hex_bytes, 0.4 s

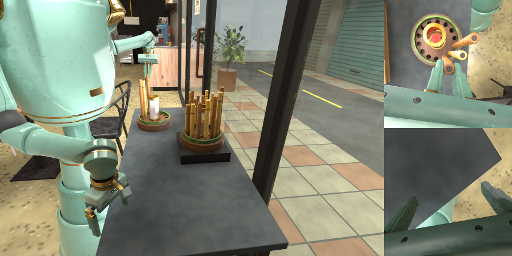R -219 509 444, 0 100 0, -38 0 -93, 110. L -253 279 1262, -1 94 -34, -100 0 3, 16. Base. Camera 567, 1 44 90, 100 -3 0

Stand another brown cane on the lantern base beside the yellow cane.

8008008008008008000007EC7FE83B800800800FF2800800800
